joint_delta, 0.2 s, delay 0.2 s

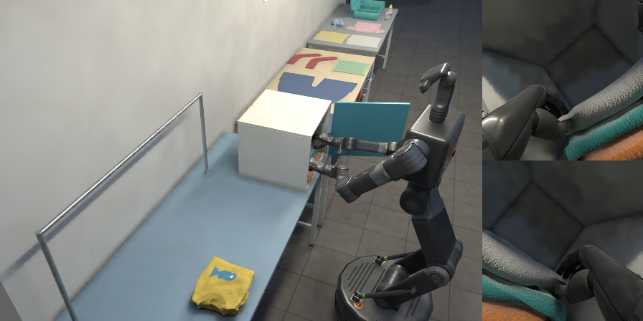R joints 20 16 -19 69 -34 1 55, 637 -199 100, 72 15 -67, 66 15 74, 15, tips 14 31 125, 21 60 125, 4 61 125, -13 61 122, -27 63 109. L joints 41 5 -84 63 -49 -76 110, 580 20 90, 76 17 -63, -61 -14 -78, 8, tips 15 -35 125, 21 -59 125, 3 -58 124, -13 -58 122, -28 -59 109. Torso joints 394. Base. Camera -256 1671 1439, 49 -65 -58, -80 -59 -2

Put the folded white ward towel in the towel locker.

R493511492520506488506510t501495500i500506501m500506500r500506500l500506500 L498505501518500492490517t500509500i500492500m500491501r500490500l500489500 B500500500
